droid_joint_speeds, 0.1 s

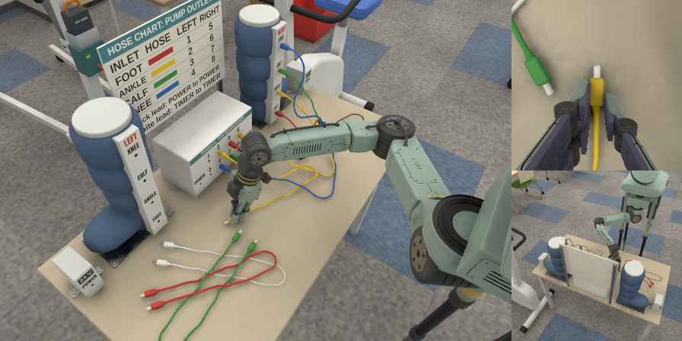R joints 59 84 -91 108 89 -76 -20, 725 20 24, 10 24 -96, 93 -37 0, 13. Torso joints 621. Base. Camera 340 479 913, 37 -54 -76, -81 -58 2

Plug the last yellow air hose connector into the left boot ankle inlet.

[-0.01, 0.12, 0.22, 0.03, 0.17, -0.17, 0.03, 0.95, 0.001, 0.000, 0.000, 0.00]
